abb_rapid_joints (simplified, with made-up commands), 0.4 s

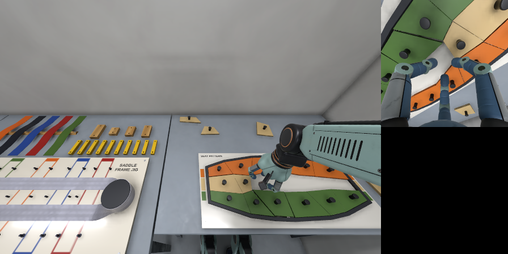R joints 13 -14 136 3 43 -29, 268 -65 70, 5 -2 -100, 97 24 4, 31, tips 0 -23 146, 21 11 147, -21 12 147. Torso joints 131. Base. Head 0 46. Camera 67 210 562, 70 0 -72, 0 -100 0
MoveAbsJ [13.4,-13.9,136.2,3.5,43.3,-29.5], v10, fine, tool0;
g_MoveTo 31.3;
Set_thumb [0.0,-23.5,146.2];
Set_index [20.7,11.4,146.8];
Set_middle [-20.5,12.2,146.6];
Set_torso [131.2];
Set_base [0.0,0.0,0.0];
Set_head [0.0,46.0];

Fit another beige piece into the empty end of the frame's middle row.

MoveAbsJ [-0.4,-3.0,122.7,0.4,43.5,-12.3], v300, fine, tool0;
g_MoveTo 31.5;
Set_thumb [0.0,-23.6,146.2];
Set_index [21.4,12.0,146.2];
Set_middle [-21.3,12.6,146.4];
Set_base [0.0,-0.2,0.0];
